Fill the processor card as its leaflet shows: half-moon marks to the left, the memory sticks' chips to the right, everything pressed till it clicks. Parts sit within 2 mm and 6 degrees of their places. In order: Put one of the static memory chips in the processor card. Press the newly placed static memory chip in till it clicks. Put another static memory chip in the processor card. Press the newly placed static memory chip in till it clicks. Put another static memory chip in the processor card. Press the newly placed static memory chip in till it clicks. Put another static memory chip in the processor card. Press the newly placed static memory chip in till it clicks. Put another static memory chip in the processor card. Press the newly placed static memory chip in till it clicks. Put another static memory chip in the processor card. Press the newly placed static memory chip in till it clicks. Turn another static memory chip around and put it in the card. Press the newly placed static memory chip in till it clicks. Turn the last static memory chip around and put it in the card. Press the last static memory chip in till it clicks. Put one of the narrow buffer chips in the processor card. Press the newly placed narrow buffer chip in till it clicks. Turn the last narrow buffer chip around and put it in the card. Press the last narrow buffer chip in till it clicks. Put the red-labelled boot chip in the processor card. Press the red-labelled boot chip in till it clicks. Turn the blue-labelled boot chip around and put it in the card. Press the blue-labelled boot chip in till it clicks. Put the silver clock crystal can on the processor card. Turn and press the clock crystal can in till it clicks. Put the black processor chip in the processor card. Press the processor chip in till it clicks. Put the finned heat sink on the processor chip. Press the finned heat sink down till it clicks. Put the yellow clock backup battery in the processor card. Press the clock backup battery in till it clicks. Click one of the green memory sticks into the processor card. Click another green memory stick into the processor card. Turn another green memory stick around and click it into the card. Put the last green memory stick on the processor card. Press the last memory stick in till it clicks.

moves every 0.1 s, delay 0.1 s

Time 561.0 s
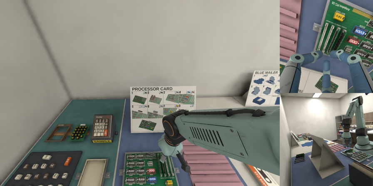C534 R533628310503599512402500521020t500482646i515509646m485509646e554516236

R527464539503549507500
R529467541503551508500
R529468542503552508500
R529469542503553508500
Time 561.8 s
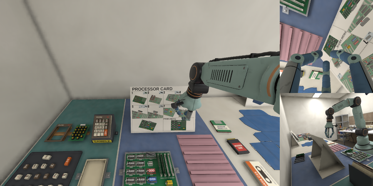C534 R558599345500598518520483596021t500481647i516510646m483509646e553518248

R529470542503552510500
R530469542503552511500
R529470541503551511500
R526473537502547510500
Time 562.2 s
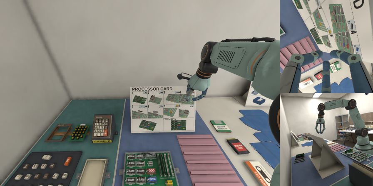C535 R571585363499598521585489552021t500481647i516510646m483509646e556523262

R523476534502542510500
R519481527502533508500
R514486520501524506500
R508491512501515503500
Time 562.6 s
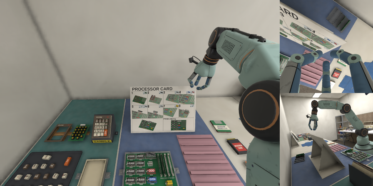C535 R580575376499597524600502497021t500481647i516510646m483509646e562533277

R504495507501509502500
R501498503
hold
hold
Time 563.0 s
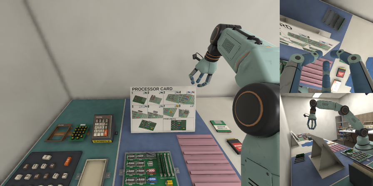C534 R582573379499597525599505485021t500481647i516510646m483509646e564537282

B505500500
B516500500
B532500500
R500502504 B545500500
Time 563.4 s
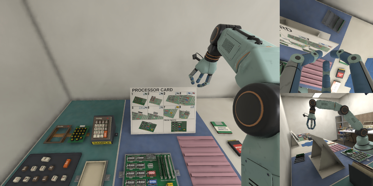C534 R582573379499597526599505486021t500481647i516510646m483509646e564537281

B551500500
B549500500
B541499500
B528499500
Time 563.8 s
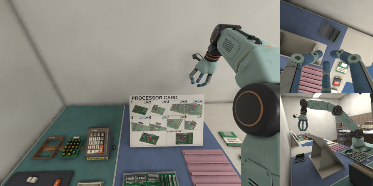C535 R582573379499597525599505486021t500481647i516510646m483509646e564537279

B511500500
hold
hold
hold
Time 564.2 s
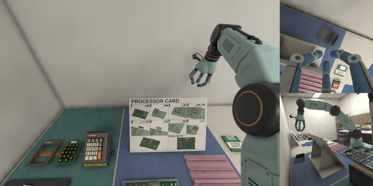C534 R582573379499597525599505486021t500481647i516510646m483509646e564537283

hold
hold
hold
R501503501
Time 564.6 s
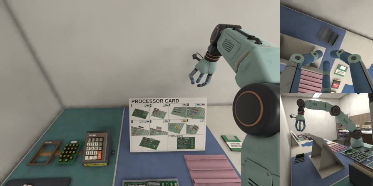C534 R582573379499597525599505486021t500481647i516510646m483509646e564537282

R502508503499500500500
R503515505
R504523508498500500500
R506535511497500499500
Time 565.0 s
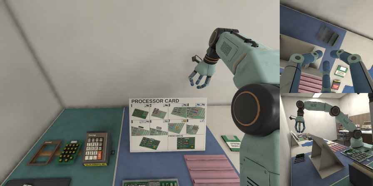C534 R583578380499597524599505486021t500481647i516510646m483509646e564538283

R508544513496500499500
R510553515496500499500
R512558515496500499500
R512561515495501499500
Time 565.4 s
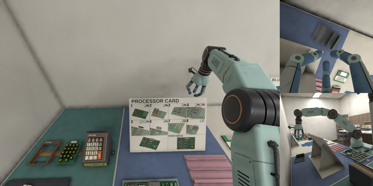C534 R587598386500598518599502486021t500481647i516510646m483509646e566545290

R511561514496501499500
R508555511497500499500
R506549508498500499500
R504540505499500500500
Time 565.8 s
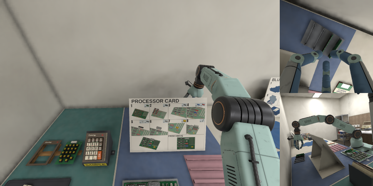C534 R591624391501599512599500485021t500481647i516510646m483509646e569557299

R503529503499500500500
R502518501
R500510500
R499504499
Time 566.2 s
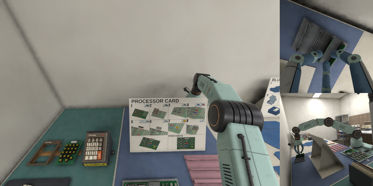C534 R593635393501599510599500485021t500481647i516510646m483509646e570563303

hold
R500500500
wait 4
R500500499
hold
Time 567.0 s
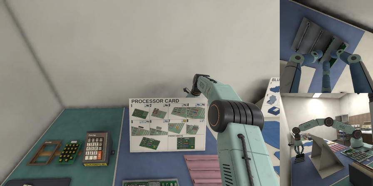C534 R592636392502599510599500485021t500481647i516510646m483509646e570563303

hold
hold
R500506500500501500500
R500511501
R500513501500501500500
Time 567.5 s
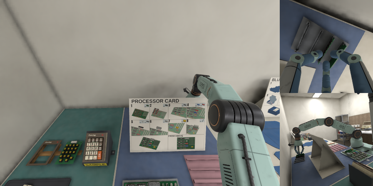C534 R592637392502599510599500484021t500481647i516510646m483509646e570563303

R500512501
R500510500
R500507500
hold
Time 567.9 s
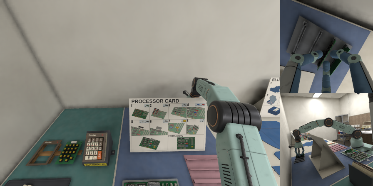C534 R592642393502599510599500483021t500481647i516510646m483509646e570565303

R500501500
Rt500505500i496497500m504498500
hold
Rt500505500i496497500
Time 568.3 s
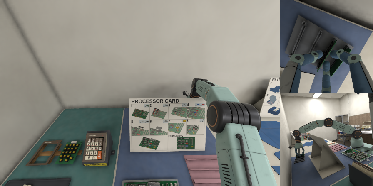C534 R592643393502599510599500483020t500482647i515509647m484509646e570565304

Rt500505500i496497500m504498500
Rt500505500i496498500m504498500
Rt500505500i495498500m504498500
Rt500500499i500500499m504497500
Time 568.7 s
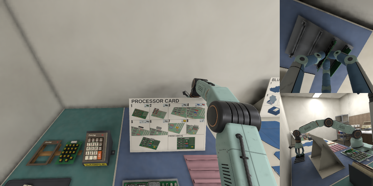C534 R592643393502599510599500483009t500489647i511506647m489507647e570565304

Rt500499499i501500499m505497500
Rm505496499
Rm505496499
Rt500510495i488493494m512492492
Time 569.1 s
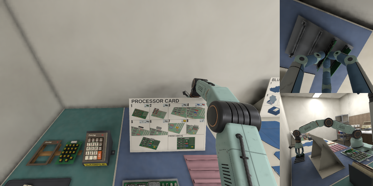C534 R592643393502599510599500483007t500488647i510506646m492505647e570565304

Rt500520489i477486484m523486482
Rt500526483i471483475m529482472
R500497500i473484477
R500495500
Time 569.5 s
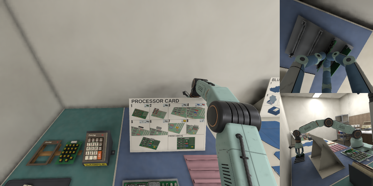C534 R592643393502599510599500483000t500490646i506504644m496504646e570565304

R500492500
R500491500
R500492500i474484477
R500494500
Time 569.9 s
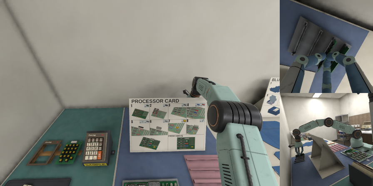C534 R592640393502599510599500483000t500491645i506504644m496504646e570564303

R500496500
hold
hold
hold
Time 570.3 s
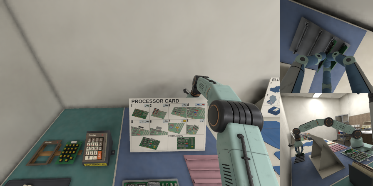C534 R592638393502599510599500483000t500491645i506504644m496504646e570563303

R500497500
R499492500
R498484499
R496477498
R492466496501500500500
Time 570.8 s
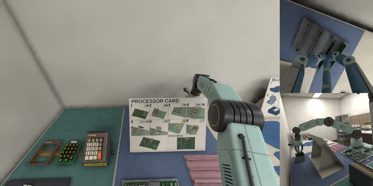C534 R592635392502599510599500483000t500491645i506504644m496504646e570562302

R488457493502500500500
R482449489503500501500
R478447486503500501500
R475445485503500501500
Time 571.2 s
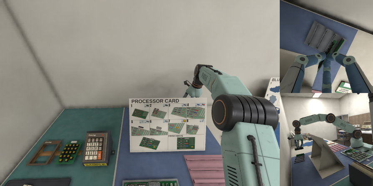C534 R587617389501599514599501483000t500491645i506504644m496504646e567553296

R475446485503500501500
R475446486504500501500
R475446485504500501500
R477451486503500501500
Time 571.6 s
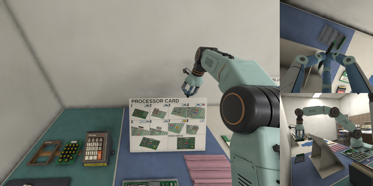C535 R576592383500598519599503484000t500491645i506504644m496504646e561540286

R479456488502500501500
R484466492502500500500
R489475494
R492484496501500501500
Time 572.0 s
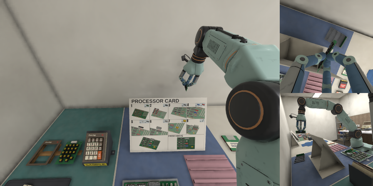C534 R567573378500597524599504484000t500491645i506504644m496504646e558534279

R496491498
R499496499
hold
hold
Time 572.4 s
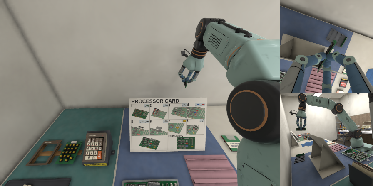C534 R565568376499597525599505484000t500491645i506504644m496504646e557533278

B498500500
B490502500
B476506500
B463510499
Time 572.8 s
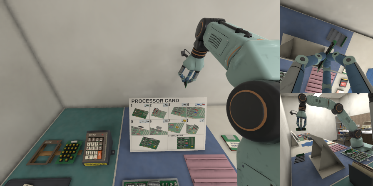C535 R565569376499597524599505484000t500491645i506504644m496504646e557533278

R498497495 B458511499
B463509499
B476506500
hold
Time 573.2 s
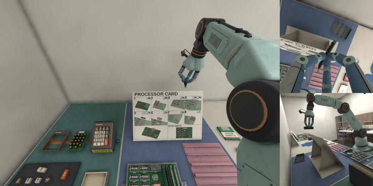C534 R565568377499597525599505484000t500491645i506504644m496504646e557533280

hold
hold
hold
hold
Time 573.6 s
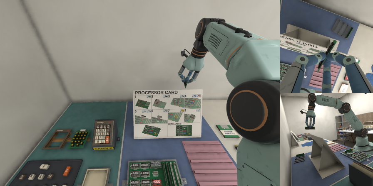C535 R564569376499597525599505484000t500491645i506504644m496504646e557533278

hold
hold
R499501497500497499500
R498502493499494498500
